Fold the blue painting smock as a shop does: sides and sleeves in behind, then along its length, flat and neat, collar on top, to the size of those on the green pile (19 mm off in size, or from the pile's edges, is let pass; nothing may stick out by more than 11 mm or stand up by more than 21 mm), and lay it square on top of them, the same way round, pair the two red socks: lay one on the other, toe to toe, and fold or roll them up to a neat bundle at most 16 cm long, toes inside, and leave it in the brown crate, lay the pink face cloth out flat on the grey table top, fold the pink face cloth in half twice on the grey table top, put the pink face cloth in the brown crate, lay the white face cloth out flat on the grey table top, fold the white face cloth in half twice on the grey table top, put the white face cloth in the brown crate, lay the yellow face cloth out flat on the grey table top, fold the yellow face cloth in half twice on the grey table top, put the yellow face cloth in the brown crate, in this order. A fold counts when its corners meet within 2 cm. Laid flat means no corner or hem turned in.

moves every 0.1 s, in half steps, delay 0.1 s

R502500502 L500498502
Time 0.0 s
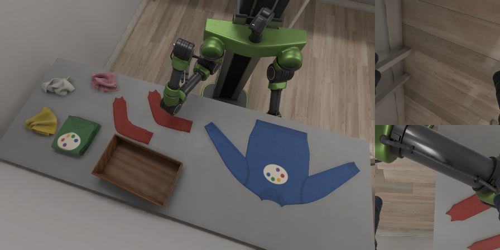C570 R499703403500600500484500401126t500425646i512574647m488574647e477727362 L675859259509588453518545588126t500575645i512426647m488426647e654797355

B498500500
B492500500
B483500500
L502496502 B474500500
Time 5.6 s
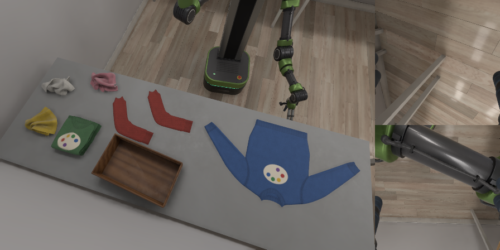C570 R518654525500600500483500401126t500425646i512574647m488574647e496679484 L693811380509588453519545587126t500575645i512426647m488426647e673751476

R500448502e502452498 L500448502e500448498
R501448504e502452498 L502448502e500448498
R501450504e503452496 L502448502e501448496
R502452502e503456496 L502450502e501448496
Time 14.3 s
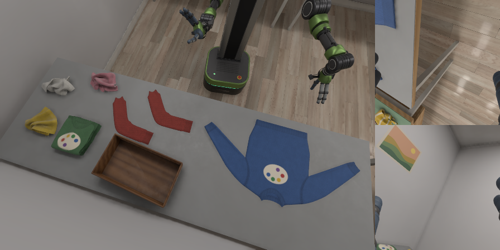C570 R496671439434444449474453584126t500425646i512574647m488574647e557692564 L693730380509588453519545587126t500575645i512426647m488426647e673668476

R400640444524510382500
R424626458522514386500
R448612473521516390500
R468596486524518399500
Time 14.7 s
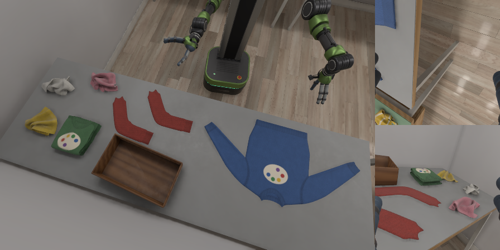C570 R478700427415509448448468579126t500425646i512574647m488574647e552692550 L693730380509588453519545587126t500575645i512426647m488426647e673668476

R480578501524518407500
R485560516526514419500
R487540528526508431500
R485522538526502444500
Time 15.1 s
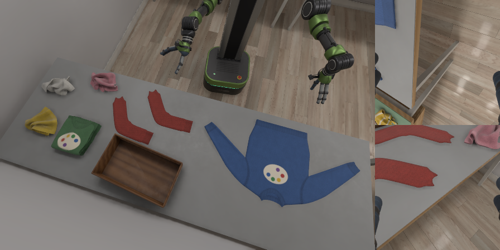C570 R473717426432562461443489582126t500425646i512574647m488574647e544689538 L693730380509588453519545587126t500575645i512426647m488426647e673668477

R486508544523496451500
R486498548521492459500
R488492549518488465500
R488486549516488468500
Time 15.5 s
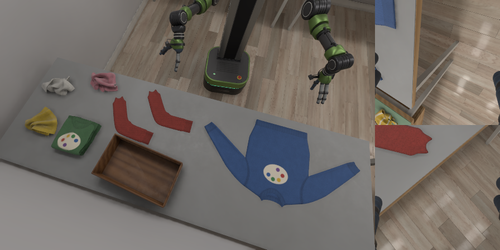C570 R472721434456585472440495580126t500425646i512574647m488574647e536687532 L693730380509588453519545587126t500575645i512426647m488426647e673668477

R490484547513488472500
R492480545510488475500
R494478544508486477500
R495478540508488479500
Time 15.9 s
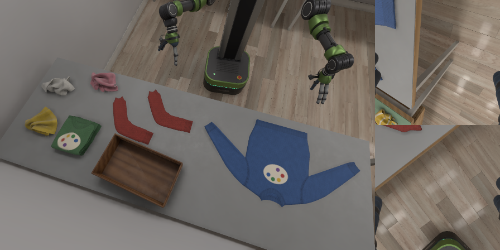C570 R470718443476594477433501574126t500425646i512574647m488574647e529684531 L693730380509588453519545587126t500575645i512426647m488426647e673668477

R494478537507488483500
R494482534507490485500
R495482528504492489500
R498486524504494490500
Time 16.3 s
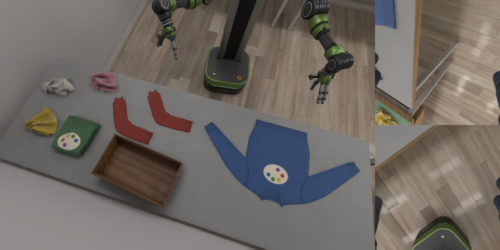C570 R469715449486597479428505569126t500425646i512574647m488574647e525683530 L693730380509588453519545587126t500575645i512426647m488426647e673668477

R499488518503494494500
R500492514503496496500
hold
R499498504500500498500
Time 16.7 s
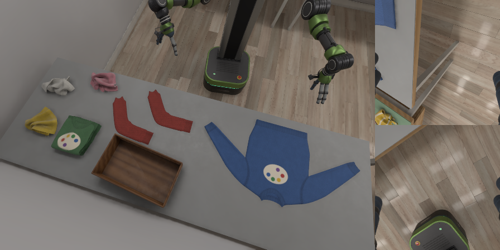C570 R469713452491598481426507567126t500425646i512574647m488574647e523682530 L693730380509588453519545587126t500575645i512426647m488426647e673668477

hold
hold
R502498502
hold
hold
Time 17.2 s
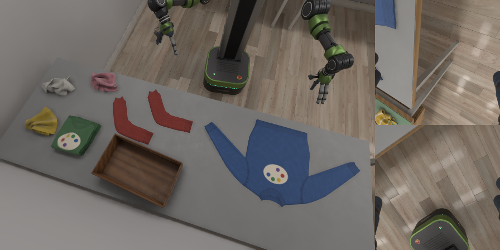C570 R469713452492598481426507567126t500425646i512574647m488574647e523682530 L693730380509588453519545587126t500575645i512426647m488426647e673668477

hold
R504496503
hold
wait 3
L494498501
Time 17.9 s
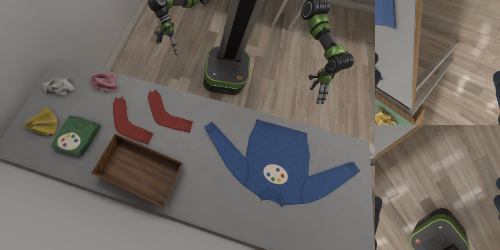C570 R469713453492598481426507567126t500425646i512574647m488574647e523682530 L693730380509588453519545587126t500575645i512426647m488426647e673668477

L476500498495496503500
L448502495490492508500
L418502494488488512500
L385502494485484518500
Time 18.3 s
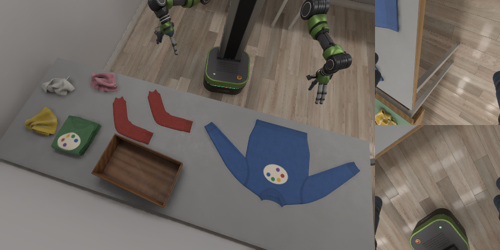C570 R469713453492598481426507567126t500425646i512574647m488574647e523682530 L689730379508587451516547587126t500575645i512426647m488426647e671668477

L356502499484480524500
L330502511483476529500
L307500526486472536500
L289500547491468543500
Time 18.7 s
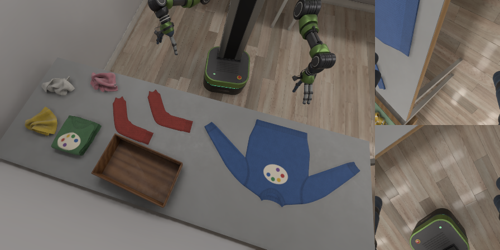C570 R469713453492598481426507567126t500425646i512574647m488574647e523682530 L660731379503582443496557582126t500575645i512426647m488426647e661674484

L274500573499466551500
L267498602509466554500
L268494632519466556500
R502498502 L273490664531468556500
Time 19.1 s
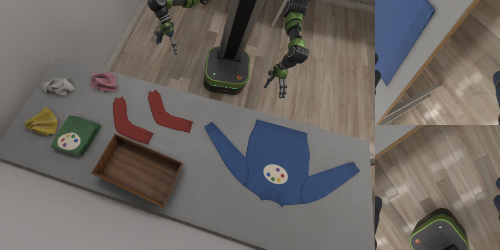C570 R469713453492598481426507567126t500425646i512574647m488574647e523682530 L625731389493581441466553578126t500575645i512426647m488426647e654679493

L284486692541472554500
L302480716552476550500
L326472734561480545500
L352464744568486538500
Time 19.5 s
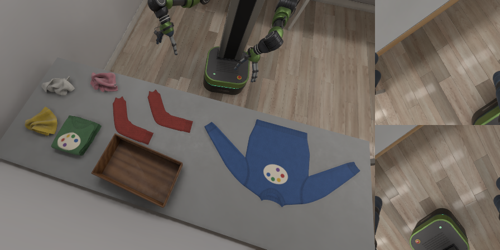C570 R469713453492598481426507567126t500425646i512574647m488574647e523682530 L581728426474588461437515576126t500575645i512426647m488426647e648687512

L380458749572492531500
L409452744571498522500
L438448731568502516500
L462446709565506511500
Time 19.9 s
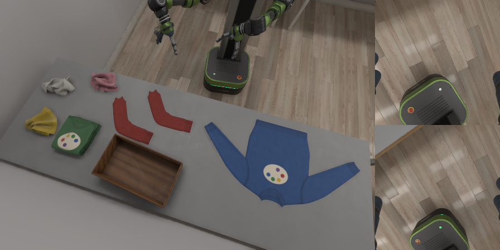C570 R469713453492598481426507567126t500425646i512574647m488574647e523682530 L559721470460592498433473569126t500575645i512426647m488426647e650690524

L479448679558508506500
L493454647548510502500
L499462611536508500500
L503472578526506500500
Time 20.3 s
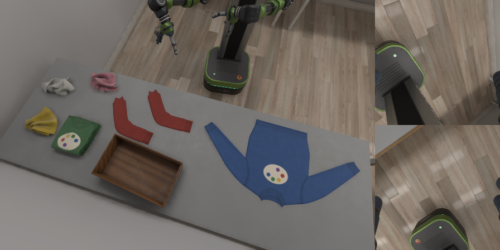C570 R469713453492598481426507567126t500425646i512574647m488574647e523682530 L554713499458587526437451560126t500575645i512426647m488426647e653691530

L503484543
hold
L503498505502502500500
hold
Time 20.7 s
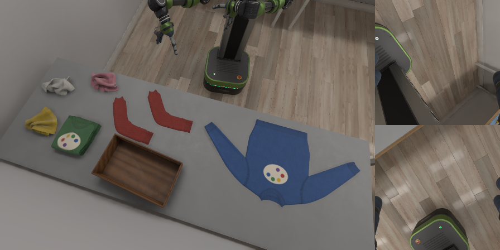C570 R469713453492598481426507567126t500425646i512574647m488574647e523682530 L554709510459583537438444556126t500575645i512426647m488426647e655691532

hold
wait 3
L504498503
hold
L504498503
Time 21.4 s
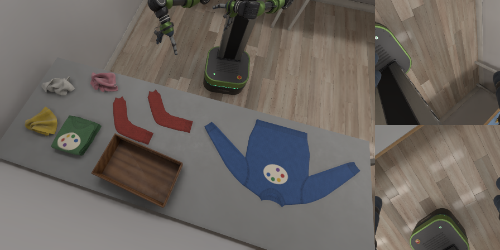C570 R469713453492598481426507567126t500425646i512574647m488574647e523682530 L555709510459583538439444556126t500575645i512426647m488426647e654691532

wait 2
B501501500
B504502501
L504498501 B509505503
B513508505
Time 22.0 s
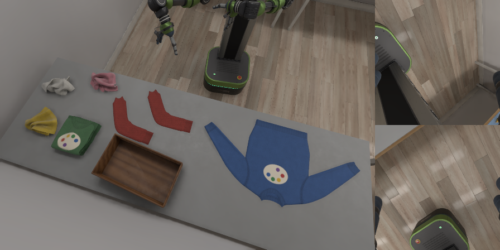C570 R469713452492598481426507567126t500425646i512574647m488574647e524682527 L555709509459583537438444556126t500575645i512426647m488426647e655691530

B518510507
B522512508
B527515509
B530518511
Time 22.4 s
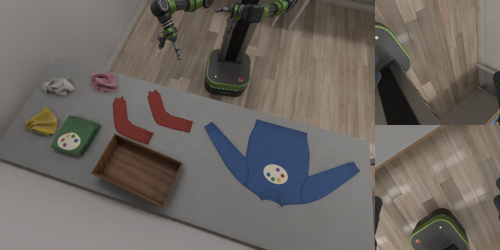C570 R474713441493598481425507565126t500425646i512574647m488574647e527682519 L559709500458583537437444555126t500575645i512426647m488426647e659691524

B534520513
B538522514
B542524515
B545526516
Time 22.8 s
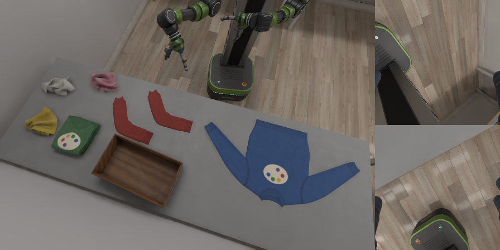C570 R487713417494598480422507562126t500425646i512574647m488574647e538682494 L569709479457583535435444552126t500575645i512426647m488426647e669691505

B548528517
B550530518
B552531519
B555532520
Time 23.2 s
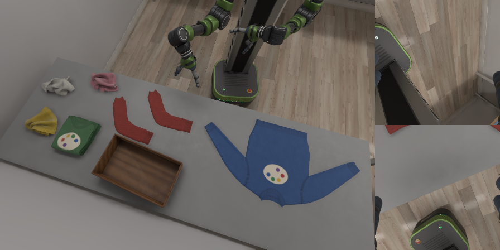C570 R502713391494598480419507558126t500425646i512574647m488574647e548682474 L581709457455583533433444549126t500575645i512426647m488426647e678691490

B557533521
B559534521
B560535522
B561536522
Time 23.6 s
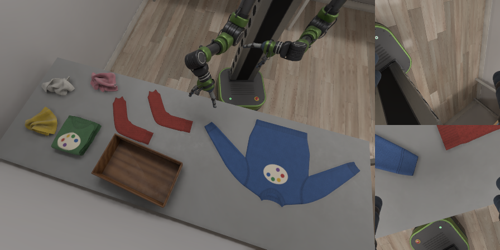C570 R527713353496598480415507552126t500425646i512574647m488574647e569682435 L601709425453583530429444544126t500575645i512426647m488426647e698691461

B562537522
B562537522
B561537523
B561536523
